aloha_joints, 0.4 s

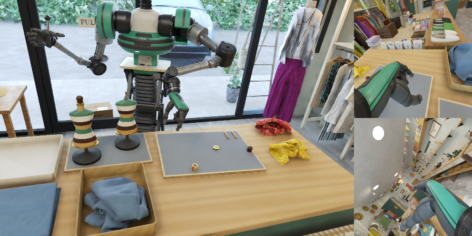R joints -13 13 47 132 99 -49 35, 383 -350 477, 54 83 17, 80 -56 22, 96, tips 15 -12 123, 21 106 124, 4 106 125, -13 107 122, -28 104 102. L joints 65 51 -83 107 27 -78 124, 539 203 178, 31 -24 -92, -61 -79 0, 37, tips 15 -11 124, 15 -83 125, 6 -43 74, -10 -40 66, -22 -39 59. Torso joints 391. Base. Camera 1429 239 697, -88 -2 -48, -6 100 7
[1.130, 0.889, -1.450, 1.864, 0.478, -1.359, 2.165, 0.39, 0.015, -0.011, 0.124, 0.015, -0.083, 0.125, 0.006, -0.043, 0.074, -0.010, -0.040, 0.066, -0.022, -0.039, 0.059, -0.222, 0.233, 0.819, 2.300, 1.733, -0.848, 0.608, 1.00, 0.015, -0.012, 0.123, 0.021, 0.106, 0.124, 0.004, 0.106, 0.125, -0.013, 0.107, 0.122, -0.028, 0.104, 0.102, 0.391, 0.000, 0.000, 0.000]

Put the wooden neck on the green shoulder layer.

[1.047, 0.763, -1.447, 1.463, 0.400, -1.309, 2.407, 0.40, 0.015, -0.010, 0.124, 0.015, -0.084, 0.126, 0.007, -0.043, 0.074, -0.010, -0.040, 0.067, -0.022, -0.039, 0.060, -0.222, 0.231, 0.819, 2.299, 1.734, -0.848, 0.605, 1.00, 0.015, -0.012, 0.123, 0.021, 0.106, 0.124, 0.004, 0.106, 0.125, -0.013, 0.107, 0.122, -0.028, 0.104, 0.102, 0.392, 0.000, 0.000, 0.000]
